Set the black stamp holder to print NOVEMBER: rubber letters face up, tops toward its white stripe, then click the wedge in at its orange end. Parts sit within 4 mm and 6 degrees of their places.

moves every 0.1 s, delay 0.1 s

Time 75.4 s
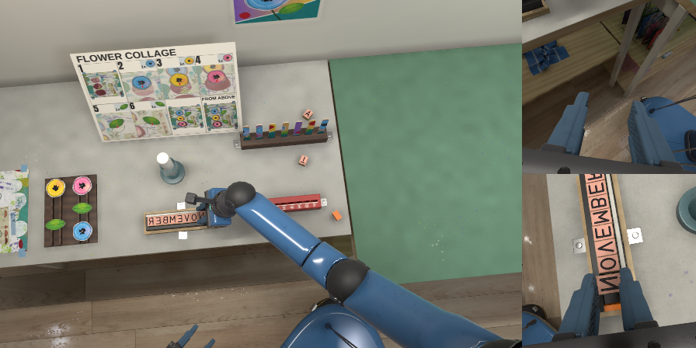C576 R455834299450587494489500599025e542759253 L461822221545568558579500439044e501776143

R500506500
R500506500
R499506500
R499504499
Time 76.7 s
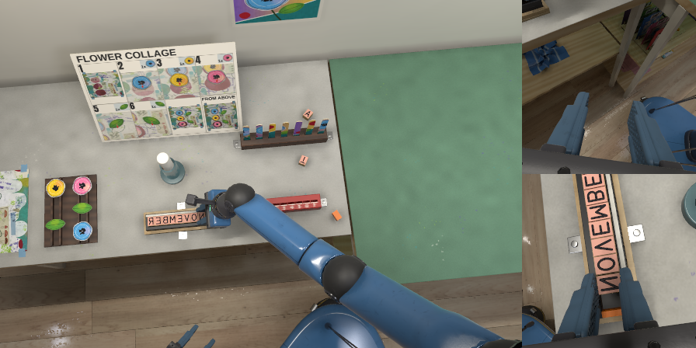C576 R454839299450587494489500599036e540757254 L461822221545568558579500439044e501776143

hold
hold
R500496500
R500492500
R504485501499499500500
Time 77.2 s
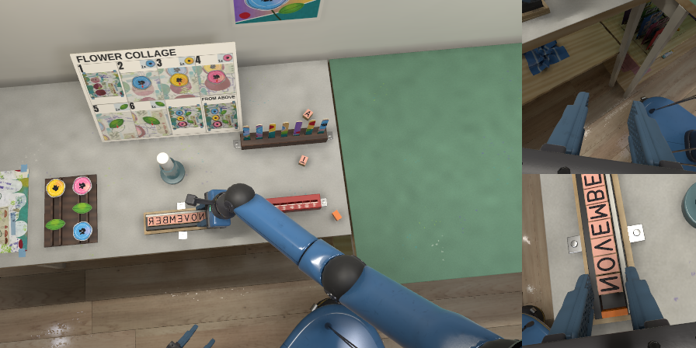C576 R454838299450587495489500599036e541758254 L461822221545568558579500439044e501776143

R510476503498498500500
R523476507495497501500
R541483512492495502500
R555491516490496502500
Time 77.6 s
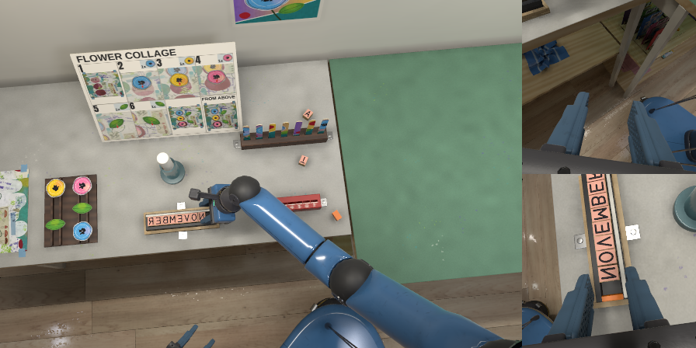C576 R462829301450586488485505599036e549762254 L461822221545568558579500439044e501776143

R560496517489500500500
R563499516490501498500
R564501512492499497500
R564502507495493499500
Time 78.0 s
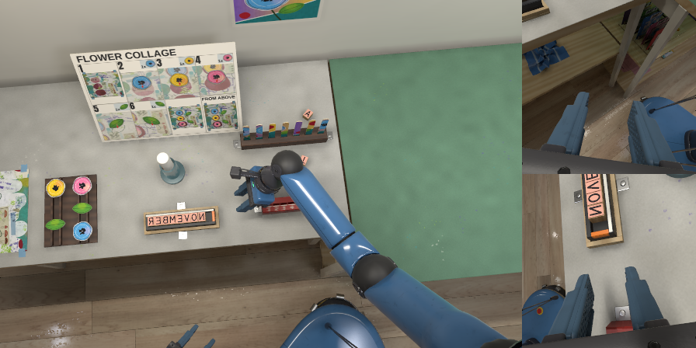C576 R489827309450583475484519597036e561766256 L461822222545568558579500439044e501776143

R565501503499486502500
R565502499501482507500
R564502497503481512500
R564501495505483516500
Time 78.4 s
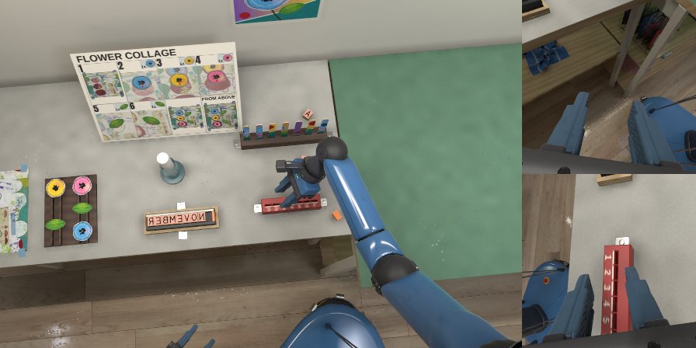C576 R517827310451579465463518591036e573769255 L461822221545568558579500439044e501776143

R562500492506487517500
R558500489504490514500
R550501486501492508500
R537504487500495504500
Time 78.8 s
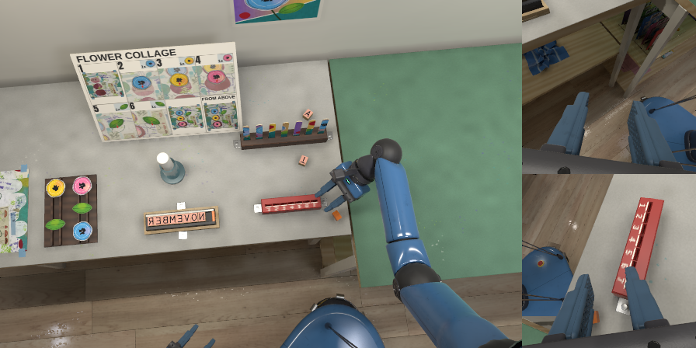C576 R543827306441570460445501583036e583772250 L461822221545568558579500439044e501776143

R521508491
R508507495499499500500
hold
R501501499
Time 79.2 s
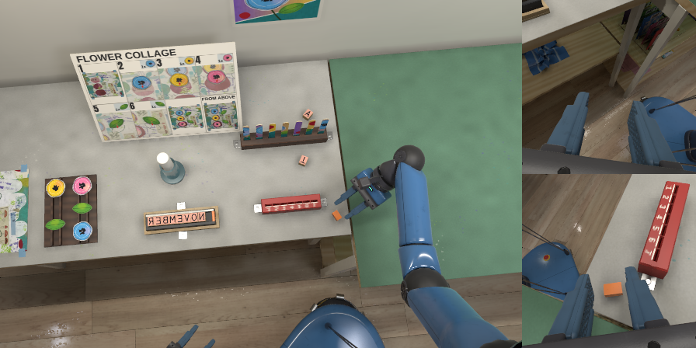C576 R551830303440568458442500582036e585772249 L461822221545568558579500439044e501776143

hold
hold
hold
R499505500500501500500
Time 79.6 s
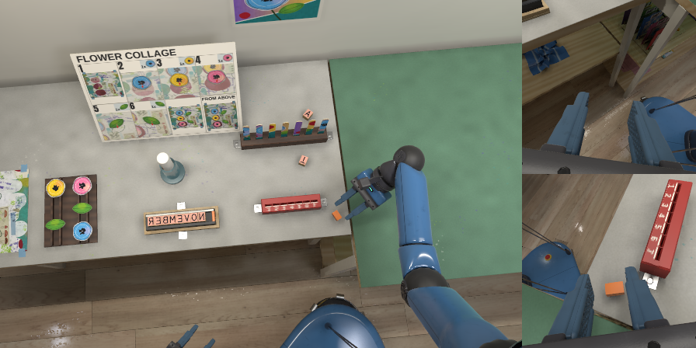C576 R552830303440568458442500582036e585772249 L461822221545568558579500439044e501776143

R497512499500502500500
R496519498
R496523497500501500500
R496521497
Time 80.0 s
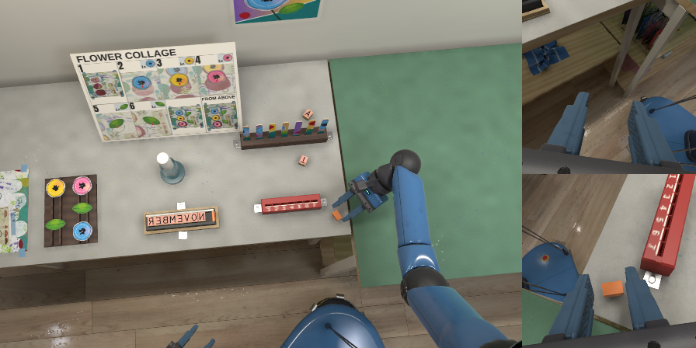C576 R550838302439568459444500583036e585772250 L461822221545568558579500439044e501776143

R497517497
R498510498
R499505499500500500478
hold
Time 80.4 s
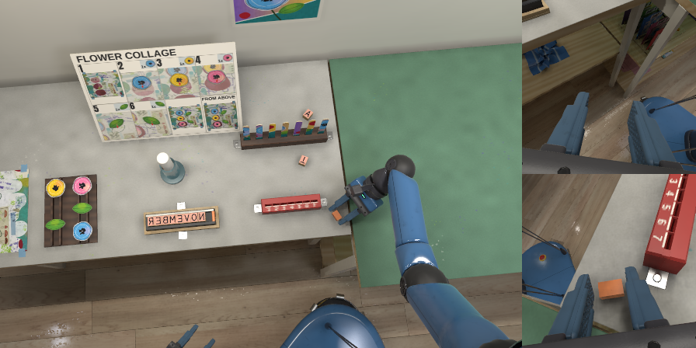C576 R549843301439568459444500583036e585771252 L461822221545568558579500439044e501776143

R500501500
hold
hold
hold
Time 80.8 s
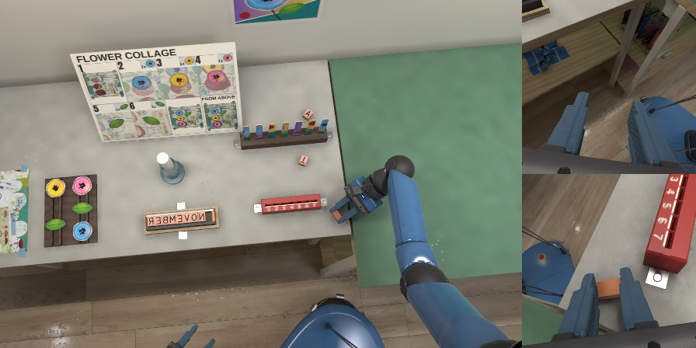C576 R549843301439568459444500583025e584771252 L461822221545568558579500439044e501776143

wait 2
R500493500
R500486499500501499500
R502478495497502494500
R502473492493502489500
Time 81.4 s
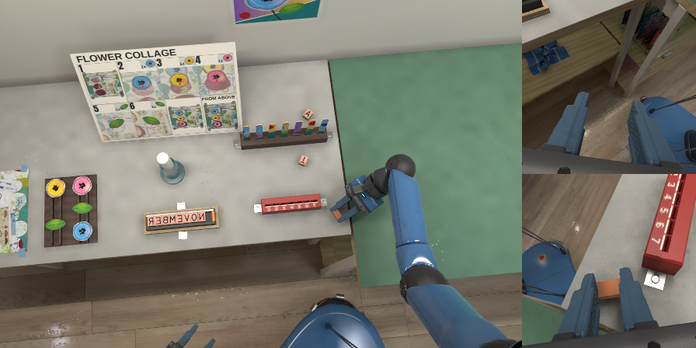C576 R549839301440569459445502584025e584773248 L461822221545568558579500439044e501776143

R492476490490503487500
R479482489490504487500
R461486493494502495500
R446486499498501504500
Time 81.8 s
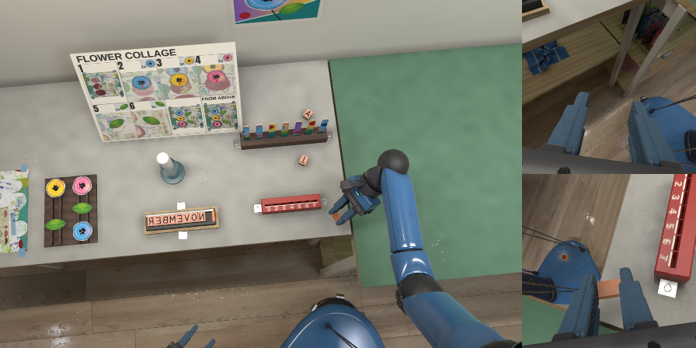C576 R543829296452574453451522584025e580773246 L461822221545568558579500439044e501776143

R440487502501502508500
R440489503503503508500
R440492504503506506500
R439495504503509504500
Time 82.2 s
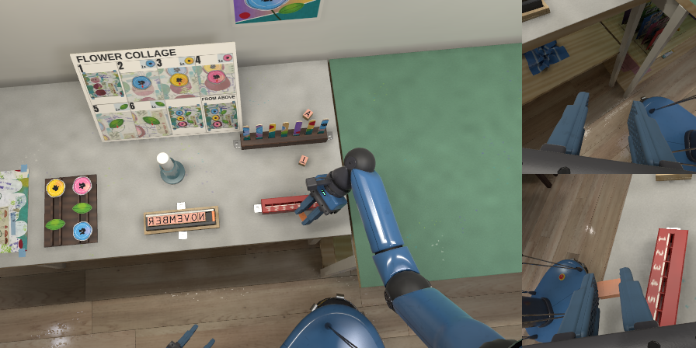C576 R517824297444570455452516586025e574772248 L461822221545568558579500439044e501776143

R438497504503510503500
R438497504503511503500
R439499504504513503500
R440500503505514503500
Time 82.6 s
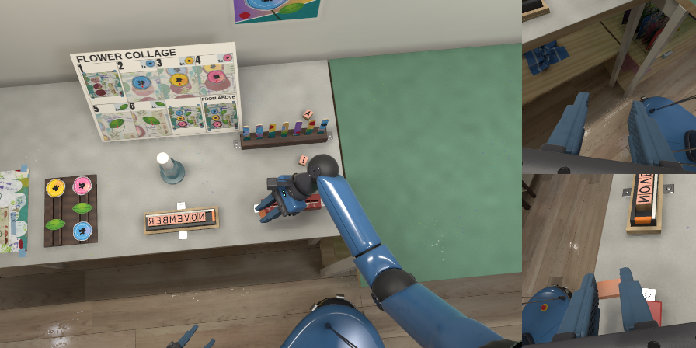C576 R489823298435569467465512593025e565770248 L461822221545568558579500439044e501776143

R441501503505514502500
R444503503506513502500
R456510502506511502500
R471516502505508502500
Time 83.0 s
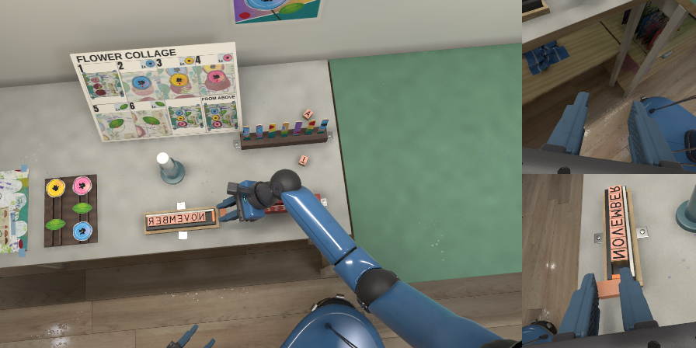C576 R464825299429569485484504599025e556768248 L461822221545568558579500439044e501776143

R485516502
R496512501502502500500
R501506501
hold
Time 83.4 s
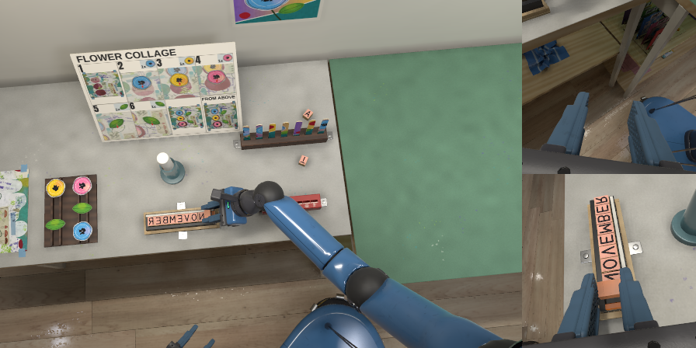C576 R458831299428569492490500599025e554767249 L461822221545568558579500439044e501776143

hold
hold
R500505500
R500509500
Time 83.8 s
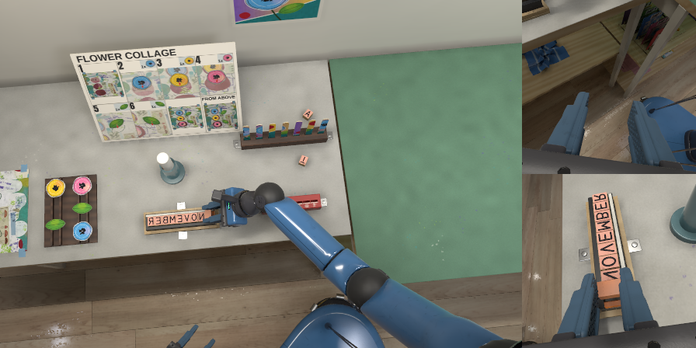C576 R458831299428569492490500599025e554766249 L461822221545568558579500439044e501776143

R500508500
R499506500
R499506500
R500505500
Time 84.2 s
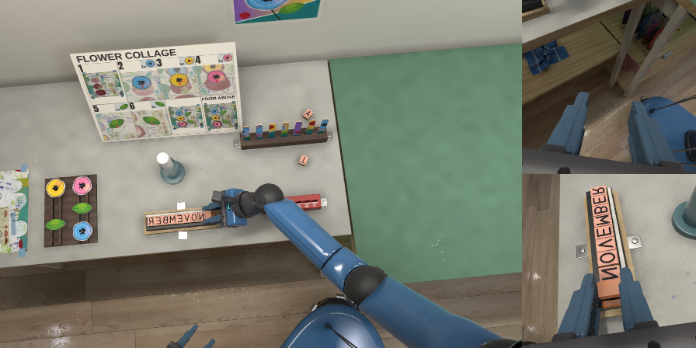C576 R458835299428569492490500599025e552765250 L461822221545568558579500439044e501776143

R500505500
R500506500
R501506500
R501506500
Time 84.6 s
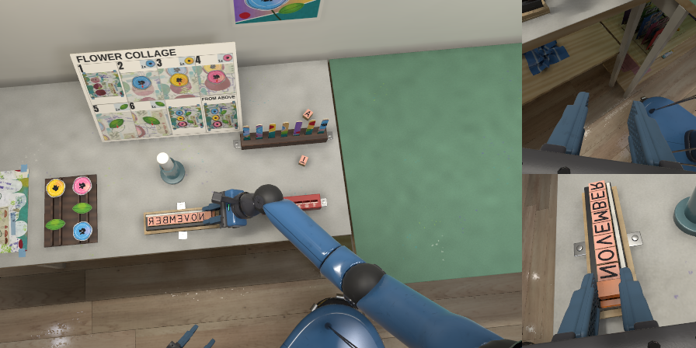C576 R458838299428569492490500599025e551764251 L461822221545568558579500439044e501776143

R501506500500499500500
R501508499
R501510500
R501512499
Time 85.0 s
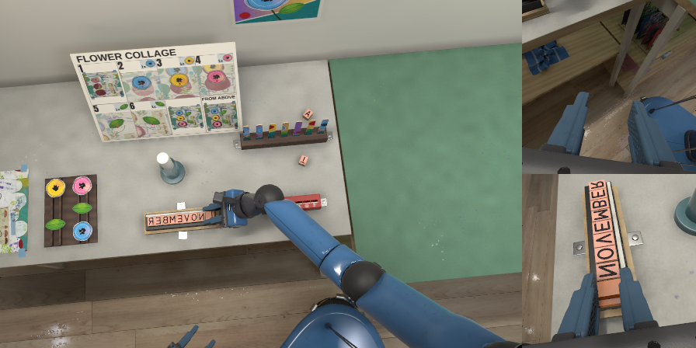C576 R458838299426567492489500599025e550763253 L461822221545568558579500439044e501776143

hold
hold
hold
R500505500
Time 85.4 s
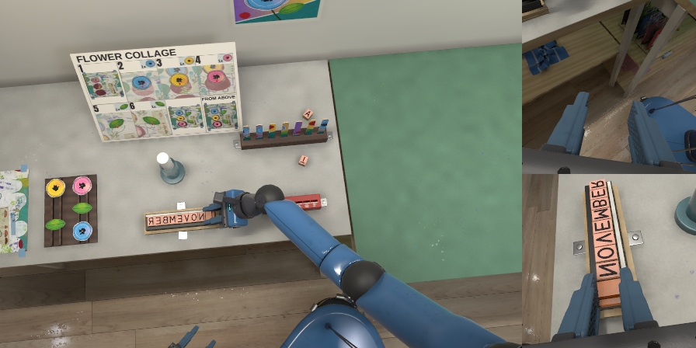C576 R458838299426567492489500599025e550763253 L461822221545568558579500439044e501776143

R500500500
R500498500
R500496500
hold
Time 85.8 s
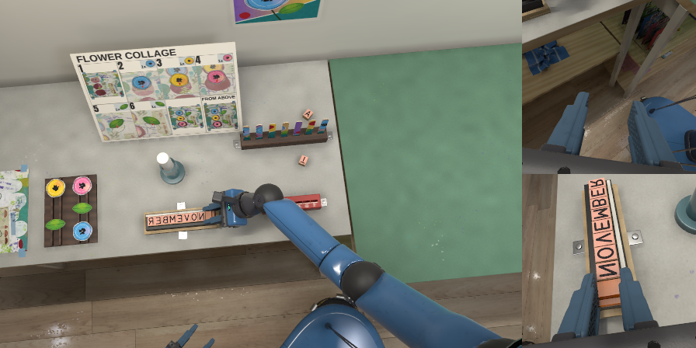C576 R458838299428568491489500599025e551764252 L461823222545568558579500439044e501776143

hold
hold
hold
R500500500
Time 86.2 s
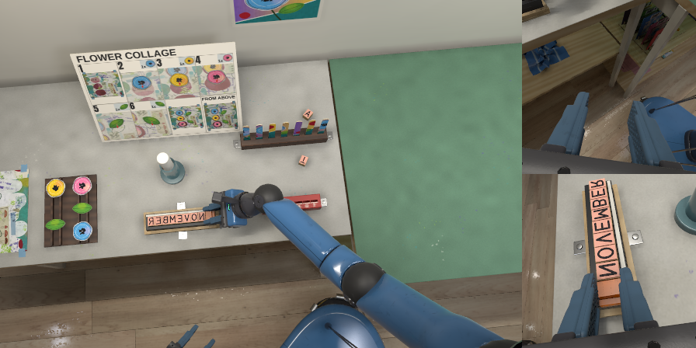C576 R458837299428569492489500599025e551764251 L461822221545568558579500439044e501776143

R500501500
hold
R501500500500500501511
hold
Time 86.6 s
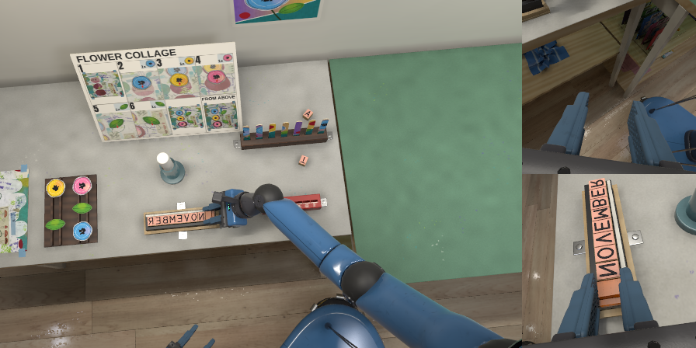C576 R458838299427568492489500599025e551764252 L461822221545568558579500439044e501776143

hold
hold
hold
hold
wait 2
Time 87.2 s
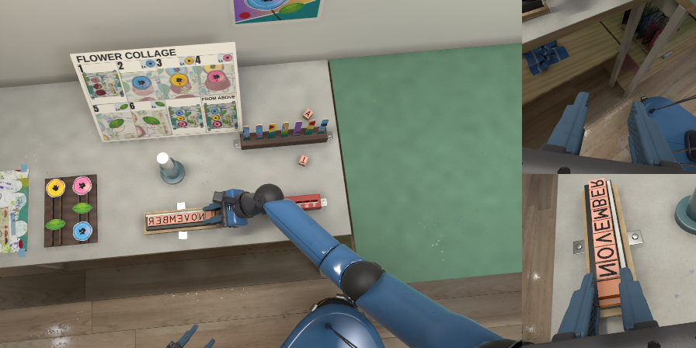C576 R458838299427568492489500599036e551764252 L461822221545568558579500439044e501776143

hold
R500495499
R500488499
R502478498
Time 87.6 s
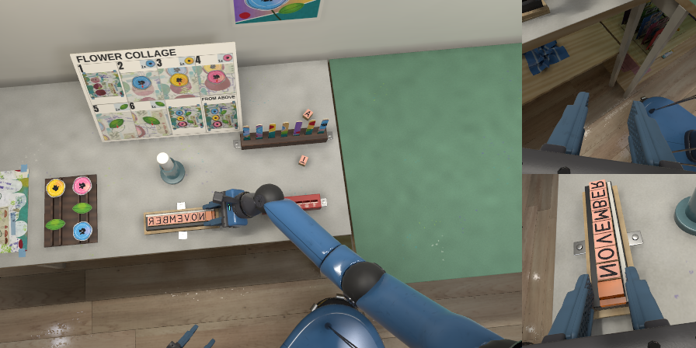C576 R458836299427568492489500599036e552765250 L461822221545568558579500439044e501776143

R505469496500500500524
R512467492
R519469486499499500500
R524471482
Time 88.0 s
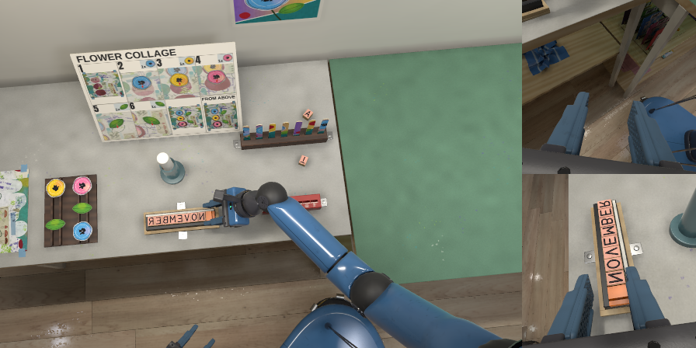C576 R462823296427568492489500599051e560771243 L461822221545568558579500439044e501776143

R526472482
R526475483500500500500
R522479485
R515485489500501500500
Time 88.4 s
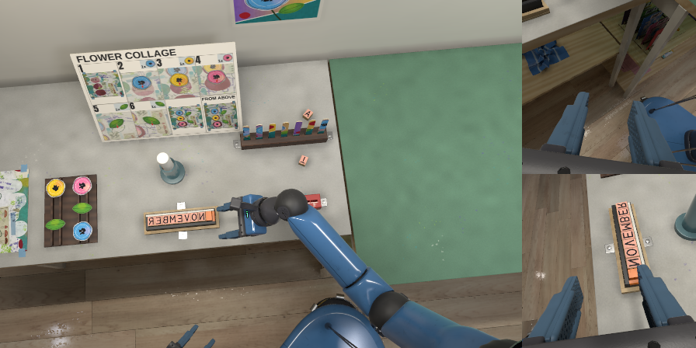C576 R473811289427568491488500599060e570775233 L461822221545568558579500439044e501776143

R509491494
R504496497
hold
hold
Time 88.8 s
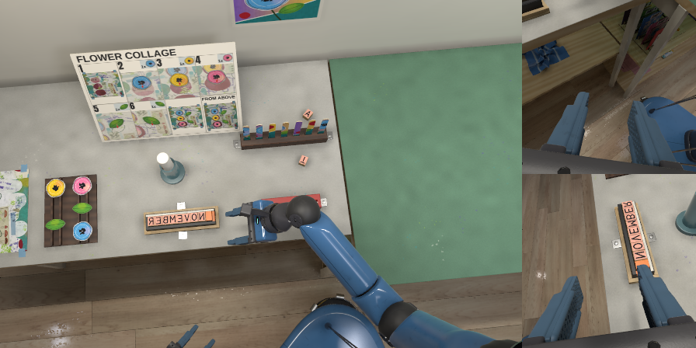C576 R477808286427568492489500599060e572776231 L461822221545568558579500439044e501776143

hold
hold
hold
hold
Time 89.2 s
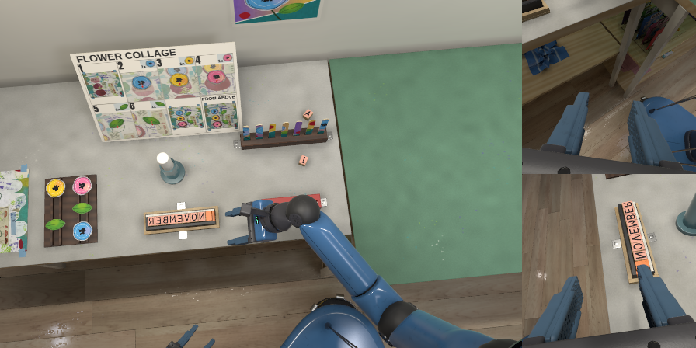C576 R477808286427568492489500599060e572776231 L461822221545568558579500439044e501776143

hold
hold
hold
hold
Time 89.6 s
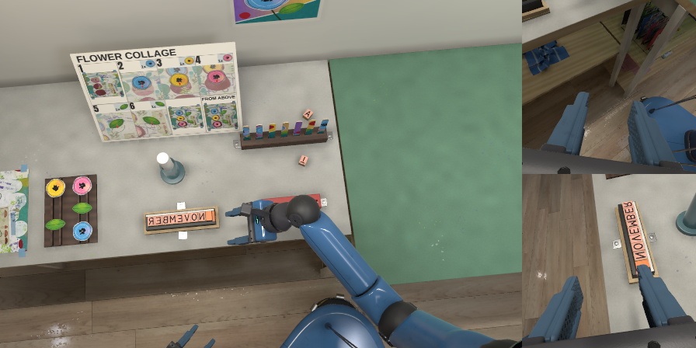C576 R477808286427568492489500599060e572776231 L461822221545568558579500439044e501776143

hold
hold
hold
hold
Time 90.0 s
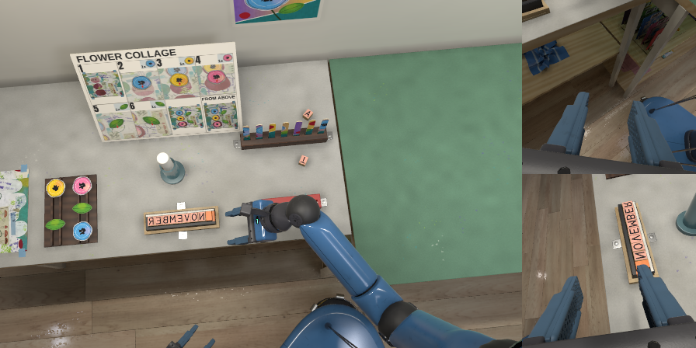C576 R477808286427568492489500599060e572776231 L461822221545568558579500439044e501776143

done
